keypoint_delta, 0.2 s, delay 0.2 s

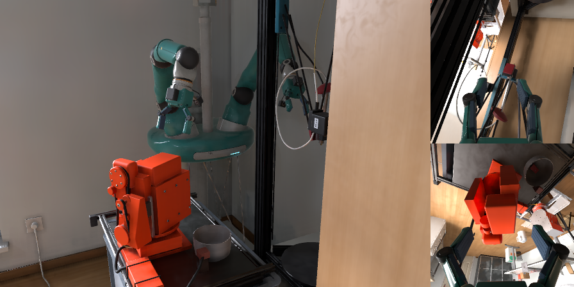R -138 301 1116, -22 93 -31, 82 0 -57, 96. L 288 275 1294, -1 53 -85, 95 26 15, 54. Camera 1335, -1 29 96, 100 2 0

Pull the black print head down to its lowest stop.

R499500500 L471538449562479520564510494
